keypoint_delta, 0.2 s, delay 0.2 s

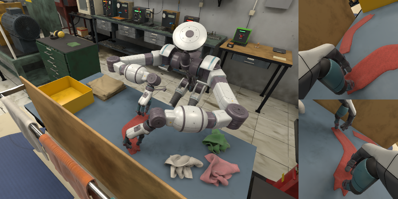R 5 779 854, -1 100 -2, -63 -2 -77, 26, tips 21 35 153, 30 81 154, 5 81 154. L -50 779 575, -2 100 0, 98 2 21, 26, tips 21 -35 153, 30 -81 154, 6 -81 154. Base. Camera 825, 3 61 79, 100 -5 0

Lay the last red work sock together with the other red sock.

R490486495502500505498500496t500497500i500502500m500502500 L496487498506501500497501497t500501500i500498500m500498500 B500500500
